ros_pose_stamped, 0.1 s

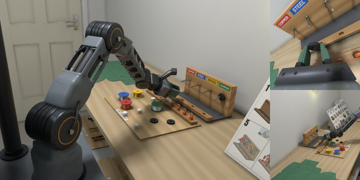R 644 277 878, 90 1 -44, -16 -93 -35, 32. Base. Camera -4 -639 1314, 40 84 -37, 90 -43 2
pose: {position: {x: 0.6438, y: 0.2773, z: 0.8779}, orientation: {x: -0.832, y: 0.162, z: -0.520, w: 0.106}}
gripper: {position: 0.0319}
base: {forward: 0.0000, left: 0.0000, turn_left: 0.000}

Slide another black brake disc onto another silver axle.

pose: {position: {x: 0.6608, y: 0.2719, z: 0.8818}, orientation: {x: -0.816, y: 0.104, z: -0.558, w: 0.106}}
gripper: {position: 0.0000}
